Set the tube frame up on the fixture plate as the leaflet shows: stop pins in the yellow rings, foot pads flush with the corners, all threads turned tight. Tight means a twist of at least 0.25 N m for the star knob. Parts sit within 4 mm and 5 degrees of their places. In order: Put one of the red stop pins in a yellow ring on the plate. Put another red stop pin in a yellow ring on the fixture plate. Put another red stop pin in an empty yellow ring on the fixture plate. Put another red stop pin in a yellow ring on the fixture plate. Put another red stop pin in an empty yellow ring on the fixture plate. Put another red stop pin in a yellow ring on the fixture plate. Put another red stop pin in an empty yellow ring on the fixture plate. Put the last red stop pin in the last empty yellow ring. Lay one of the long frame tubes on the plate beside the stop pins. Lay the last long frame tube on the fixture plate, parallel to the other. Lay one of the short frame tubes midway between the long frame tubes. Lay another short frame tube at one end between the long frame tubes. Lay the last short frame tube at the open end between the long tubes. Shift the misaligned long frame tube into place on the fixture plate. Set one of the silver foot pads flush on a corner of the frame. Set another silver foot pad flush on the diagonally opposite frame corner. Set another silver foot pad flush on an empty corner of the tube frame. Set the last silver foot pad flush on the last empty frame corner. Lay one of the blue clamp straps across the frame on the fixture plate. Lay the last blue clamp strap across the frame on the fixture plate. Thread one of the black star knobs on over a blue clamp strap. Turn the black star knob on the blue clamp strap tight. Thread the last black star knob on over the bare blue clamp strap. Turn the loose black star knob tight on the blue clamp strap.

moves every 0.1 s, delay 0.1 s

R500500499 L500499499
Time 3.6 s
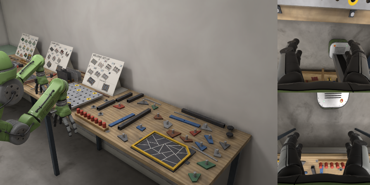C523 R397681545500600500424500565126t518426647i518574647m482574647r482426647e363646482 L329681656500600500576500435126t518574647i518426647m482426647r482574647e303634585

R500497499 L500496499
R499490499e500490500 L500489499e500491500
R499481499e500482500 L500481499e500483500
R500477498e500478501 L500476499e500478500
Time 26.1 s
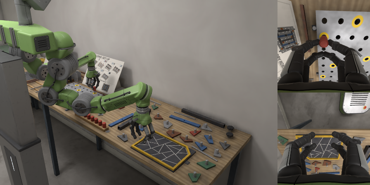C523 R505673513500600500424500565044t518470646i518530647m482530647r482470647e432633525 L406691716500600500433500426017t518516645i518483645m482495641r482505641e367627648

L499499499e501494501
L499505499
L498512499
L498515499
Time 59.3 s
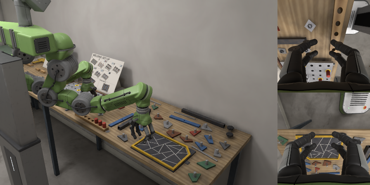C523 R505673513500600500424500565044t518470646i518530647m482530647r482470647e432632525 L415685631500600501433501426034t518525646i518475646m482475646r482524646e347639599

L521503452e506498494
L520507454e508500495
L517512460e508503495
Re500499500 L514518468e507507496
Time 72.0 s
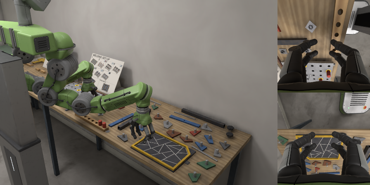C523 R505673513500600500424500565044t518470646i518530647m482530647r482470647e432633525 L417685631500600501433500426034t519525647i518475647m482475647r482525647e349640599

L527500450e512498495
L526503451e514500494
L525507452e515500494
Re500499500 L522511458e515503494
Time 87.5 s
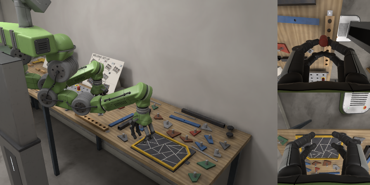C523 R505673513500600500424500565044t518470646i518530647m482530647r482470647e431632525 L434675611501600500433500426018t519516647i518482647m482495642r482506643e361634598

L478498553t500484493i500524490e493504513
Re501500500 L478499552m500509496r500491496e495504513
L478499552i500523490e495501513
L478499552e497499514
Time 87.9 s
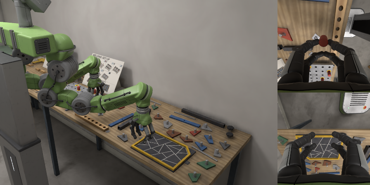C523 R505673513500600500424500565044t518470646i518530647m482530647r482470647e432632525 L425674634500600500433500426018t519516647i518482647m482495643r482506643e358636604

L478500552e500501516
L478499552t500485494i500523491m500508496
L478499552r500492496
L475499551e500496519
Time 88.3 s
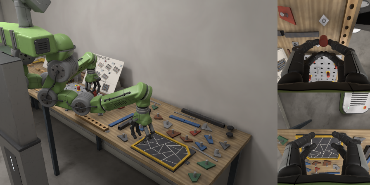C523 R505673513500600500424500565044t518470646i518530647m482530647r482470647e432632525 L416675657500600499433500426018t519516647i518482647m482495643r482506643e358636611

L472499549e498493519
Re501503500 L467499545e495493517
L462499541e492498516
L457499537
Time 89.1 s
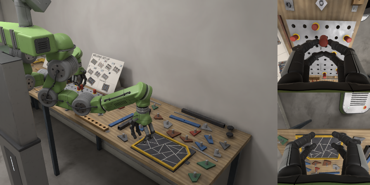C523 R505673513500600500424500565044t518470646i518530647m482530647r482470647e432633525 L381675689501600500433500426018t519516647i518482647m482495643r482506643e349634622

L446499517
L446499517
L447499517e485497508
L447499517e485496509
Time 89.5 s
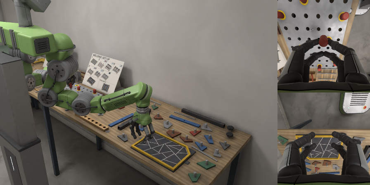C523 R504673513500600500424500565044t518470646i518530647m482530647r482470647e432633525 L358675696501600500433500426018t519516647i518482647m482495643r482506643e342634624

L446499517e485496511
L446500516e485496513
L446499517e484496515
L446499517
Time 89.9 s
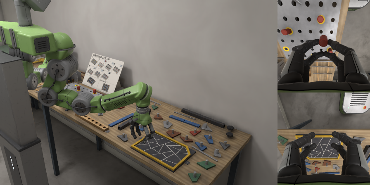C523 R504673513500600500424500565044t518470646i518530647m482530647r482470647e432633525 L335675704501600500433500426018t519516647i518482647m482495643r482506643e335632630

L447499517
L447498517
L450498516
L459498513
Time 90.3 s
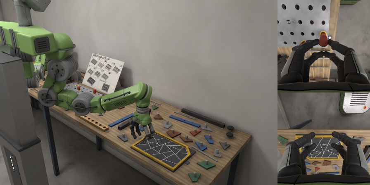C523 R504673513500600500424500565044t518470646i518530647m482530647r482470647e432633525 L313675711501600500433500426018t519516647i518482647m482495643r482506643e327631638

L470499508
L485499504
hold
hold
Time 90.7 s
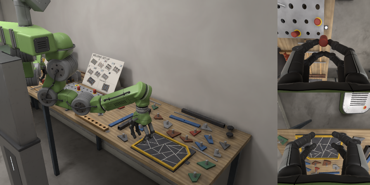C523 R504673513500600500424500565044t518470646i518530647m482530647r482470647e432633525 L304675714500600500433500426018t519516647i518482647m482495643r482506643e323630641

L501498498
hold
B505498500
B513495500
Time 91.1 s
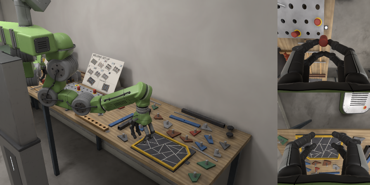C523 R505673513500600500424500565044t518470646i518530647m482530647r482470647e432633526 L305675714500600500433500426018t519516647i518482647m482495643r482506643e324630641

B523492500
B532488500
B541485500
B547483500
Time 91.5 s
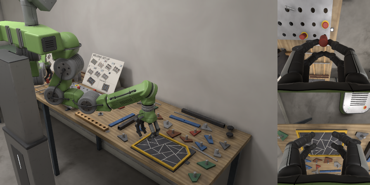C523 R516673520500600500424500565044t518470646i518530647m482530647r482470647e445633532 L316675720500600500433501426018t519516647i518482647m482495643r482506643e336630648

B552481501
B554480501
B556480500
B555480500
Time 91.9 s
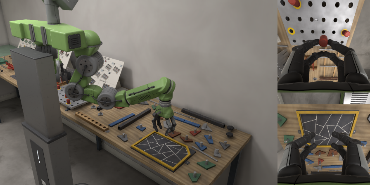C523 R539673533500600500424500565044t518470646i518530647m482530647r482470647e466633545 L339675733500600500433500426018t519516647i518482647m482495643r482506643e357630660

B554480500
B550481501
B546483500
B540486500
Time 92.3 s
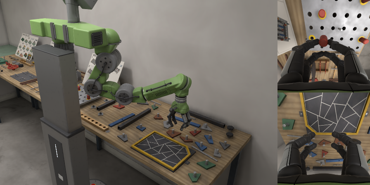C523 R559673544500600500424500565044t518470646i518530647m482530647r482470647e486633556 L359675744500600500433500425018t519516647i518482647m482495643r482506643e378630671

B531489500
B522492500
B513495500
hold
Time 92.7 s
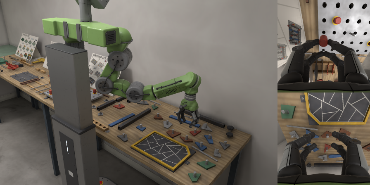C523 R569674550500600500424500565044t518470646i518530647m482530647r482470647e496633562 L369675750500600500433500425018t519516647i518482647m482495643r482506643e387630677

hold
hold
L500499500
hold
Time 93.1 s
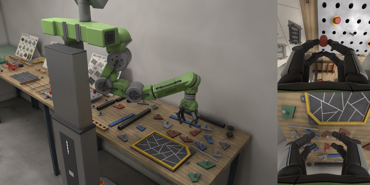C523 R568673549500600500424500565044t518470646i518530647m482530647r482470647e496633562 L368675749500600500433500425018t519516647i518482647m482495643r482506643e387630677

hold
hold
hold
hold
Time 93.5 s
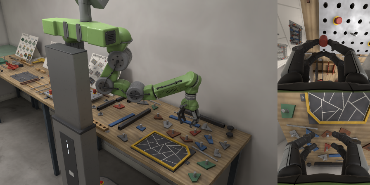C523 R569673550500600500424500565044t518470646i518530647m482530647r482470647e496633562 L369675750500600500433500425018t519516647i518482647m482495643r482506643e387630677

hold
L491503506
L484509513
L480516516
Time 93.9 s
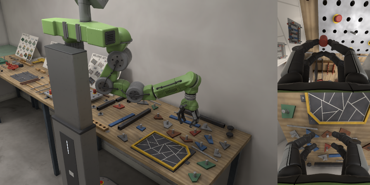C523 R569673550500600500424500565044t518470646i518530647m482530647r482470647e496633562 L365677752500600500433500425018t519516647i518482647m482495643r482506643e385630680

L481521515
L486523510
L493522504
L498518499
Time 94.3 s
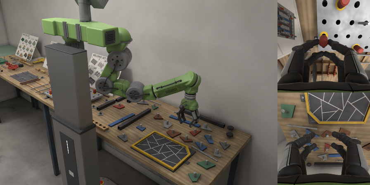C523 R569673550500600500424500565044t518470646i518530647m482530647r482470647e496633562 L359687757500600499433500425018t519516647i518482647m482495643r482506643e382632684

L500513498
L501508498
L501503499
hold
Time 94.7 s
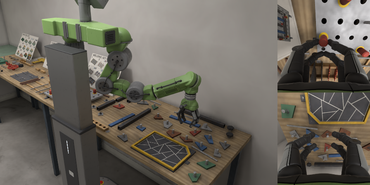C523 R569673550500600500424500565044t518470646i518530647m482530647r482470647e496633562 L359691757500600500433500425018t519516647i518482647m482495643r482506643e382634684

hold
hold
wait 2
L501498498
hold
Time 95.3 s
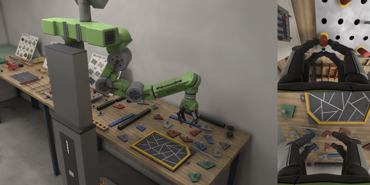C523 R569673550500600500424500565044t518470646i518530647m482530647r482470647e496633562 L359691757500600500433500425018t519516647i518482647m482495643r482506643e383634684

L501498498
hold
L500499499500501500500
L500499499
L499499499
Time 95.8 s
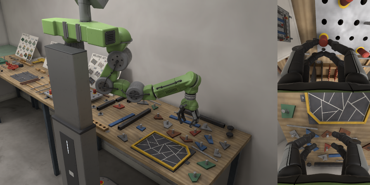C523 R569673550500600500424500565044t518470646i518530647m482530647r482470647e496633562 L360691757500600500433500426018t519516647i518482647m482495643r482506643e383634684

L498499500
L498502500
L499507499
L499511499
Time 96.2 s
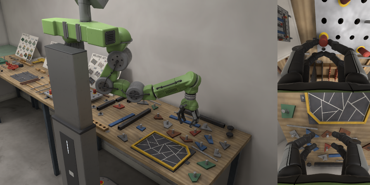C523 R569673550500600500424500565044t518470646i518530647m482530647r482470647e496633562 L359692757500600500433500426018t519516647i518482647m482495643r482506643e382635684

L499511499
L500508499
L500503498
hold
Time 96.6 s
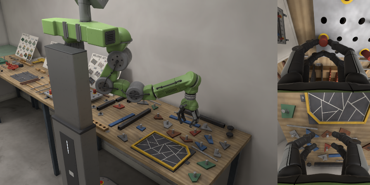C523 R569673550500600500424500565044t518470646i518530647m482530647r482470647e496633562 L359697757500600500433500426018t519516647i518482647m482495643r482506643e382636684

hold
Lt500489495i500518493m500506497r500494497
L500499499t500496499i500507498m500502499r500498499
Lt500501500i500499500m500499500r500501500
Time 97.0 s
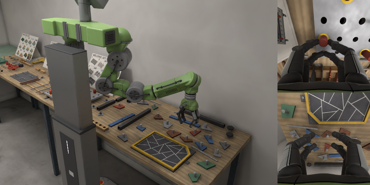C523 R569673550500600500424500565044t518470646i518530647m482530647r482470647e496633562 L359697757500600500433500426018t519516647i518482647m482495643r482507643e382636684

Lt500501500m500499500r500501500
Lt500501500i500498500m500498500r500502500
Lt500502500i500498500m500498500r500502500
Lt500505500i500495500m500493501r500506501
Lt500508499i500493499m500487502r500512502
Lt500505499i500496499m500486503r500513502
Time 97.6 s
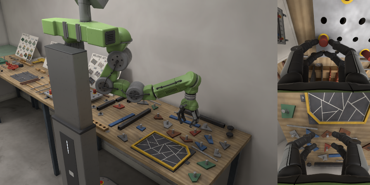C523 R569673550500600500424500565044t518470646i518530647m482530647r482470647e496633562 L359697757500600500433500426029t519521647i518477647m482489643r482512644e382636684

Li500499499m500489502r500510502
R500500500 L500497499i500501500r500506502
R503501504500504500500 L500492499m500496501
R506503509500508500500t500497500i500503500m500503500r500497500 L500485498m500498501r500502500
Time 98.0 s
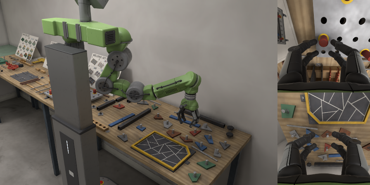C523 R569673550500600500424500565044t518470646i518530647m482530647r482470647e496633562 L359696757500600500433500426035t519525646i518475646m482477646r482523646e382636684

R511505518500515500500t500492500i500509500m500509500r500491500 L501473496r500501500
R517507527500521500500t500487500i500514500m500514500r500486500 L501463493
R521508533501525500500t500483500i500517500m500517500r500483500 L503460482
R522509536501527500500t500482500i500518500m500518500r500482500e519504510 L505464470e502496490
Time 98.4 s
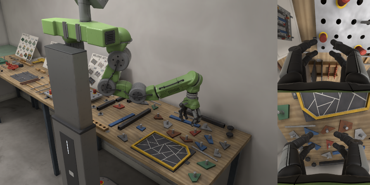C523 R574676560500600499443500582064t518460647i518540647m482540647r482460647e503636564 L359684755500600501433500426034t519525646i518475647m482475647r482525647e383632681

R522509537500528499500t500485500i500516500m500516500r500484500e519503511 L507473459
R521509537500529499500 L507483452
R522509537501529499500 L508492449
R522509537501528499500t500498500 L508497453e512497460
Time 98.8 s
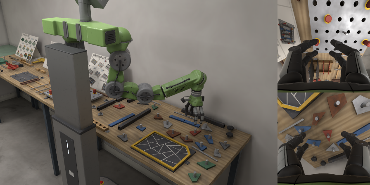C523 R584680576499600499482501598098t518443647i518557647m482557647r482443647e512639570 L362674738499600501433501426034t519525646i518475647m482475647r482525647e387634665

R522509537501528499500t500499500 L506499462e510494466
R522509538501529499500e513505509 L504500473e507497477
R521509538501528499500 L501501485
R520508537501527500500 L499500495
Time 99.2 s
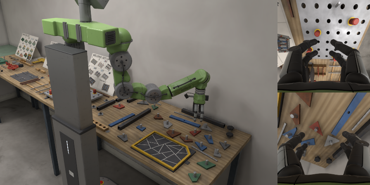C523 R594684593500600500524500597100t518442647i518558647m482558647r482442647e522640577 L365673724500600501433501426034t519525646i518475647m482475647r482525647e391633654

R518508533501525500500
R515508528500522499500
R513508522500518499500
R510508517501515499500
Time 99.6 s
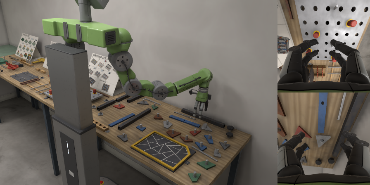C523 R601688607499600499556501583100t518442647i518558647m482558647r482442647e530638584 L365673724500600500433500426034t519525646i518475647m482475647r482525647e391633654

R506509511501511499500
R503510505501506499500
R501507501
R500503500
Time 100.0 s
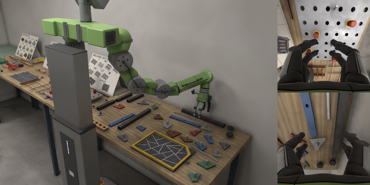C523 R604692611499600500567501574100t518442647i518558647m482558647r482442647e532639585 L365673723500600500433500426034t519525646i518475647m482475647r482525647e391633654

R499501499
hold
hold
hold
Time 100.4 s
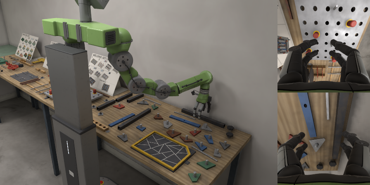C523 R604693611500600500567500574100t518442647i518558647m482558647r482442647e532639585 L365673723500600500433500426034t519525646i518475647m482475647r482525647e391633654

hold
hold
R500499499 L499501500
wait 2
L499500499
hold
R500501500t500497500i500503500m500503500r500497500e499493501
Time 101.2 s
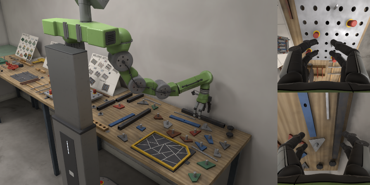C523 R604693611500600500567500574100t518442647i518558647m482558647r482442647e532639585 L365674724500600500433500426034t519525646i518475647m482475647r482525647e390633654

R503509504500501500500t500492500i500509500m500509500r500492500
R505518508i500508500m500508500
R504523507
R503523504500500499500
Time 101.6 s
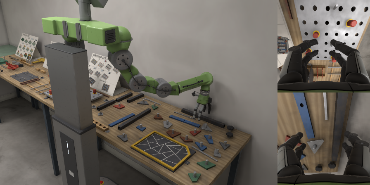C523 R606698613499600500568501574116t518434647i518566647m482566647r482435647e534637587 L365674723500600500433500426034t519525646i518475647m482475647r482525647e391633654

R500520501
R499514499
R499508499
R499503499
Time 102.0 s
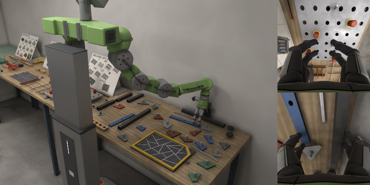C523 R607706614500600500568500574117t518433647i518566647m482566647r482434647e534638587 L365674724500600500433500426034t519525646i518475647m482475647r482525647e391633654

hold
R499500499t500504500i500498500m500498500r500502500
Rt500509500i500492500m500492500r500508500
Rt500512500i500489500m500489500r500511500
Rt500510500i500489500m500489500r500512500
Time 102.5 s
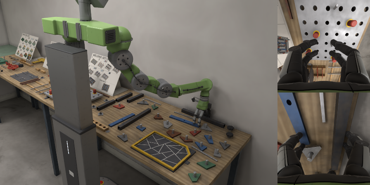C523 R606707614500600500568500574107t518439647i518562647m482562647r482437647e534638587 L365674724500600500433500426034t519525646i518475647m482475647r482525647e391633654

Rt500507500i500503500m500503500r500512500
Rt500505500i500505500m500505500r500512500
Rt500505500r500513500
Rt500506500r500513500
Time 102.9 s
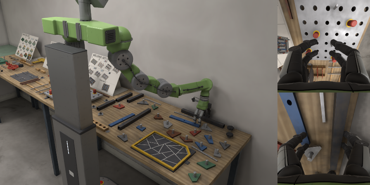C523 R606707614500600499568501574097t518448647i518561647m482561647r482449646e534638587 L365674724500600500433500426034t519525646i518475647m482475647r482525647e391633654

Rt500507500r500513501
Rt500506500r500513501
Rt500504500r500512500
Rt500504500r500511500
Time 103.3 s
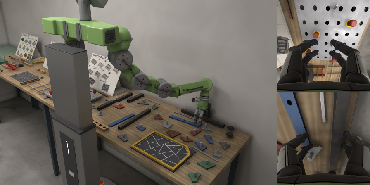C523 R606707614500600499568501574092t518454646i518562647m482562647r482464647e535638587 L365674724500600500433500426034t519525646i518475647m482475647r482525647e391633654

Rt500504500r500505500
Rt500505500r500505500
Rt500504500
Rt500504500r500502500
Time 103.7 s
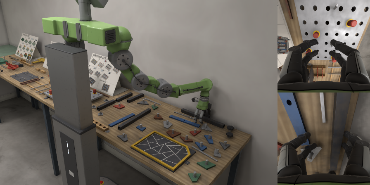C523 R606707614500600500568500574087t518459646i518562647m482562647r482472647e534638587 L365674724500600500433500426034t519525646i518475647m482475647r482525647e391633654

Rt500505500
Rt500509500
Rt500511500
Rt500509499i500482502m500482502r500515496
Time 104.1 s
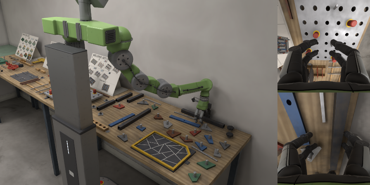C523 R606707614500600500568500574080t518467647i518562647m482562647r482473647e534638587 L365674723500600500433500426034t519525646i518475647m482475647r482525647e391633654

Rt500501500i500498500m500498500r500501500
Rt500501500i500496499m500496499r500497500
Rt500507499i500493500m500493500r500506499
Rt500519495i500473500m500474500r500522492
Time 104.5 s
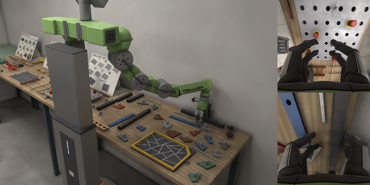C523 R607707614500600500568500574068t518472646i518556647m482556647r482476646e534638587 L365674724500600500433500426034t519525646i518475647m482475647r482525647e391633654

Rt500527489i500458495m500458495r500538482
Ri500462494m500462494
Rt500483505i500495499m500498500r500476507
Rt500474509i500492499m500495499r500472508
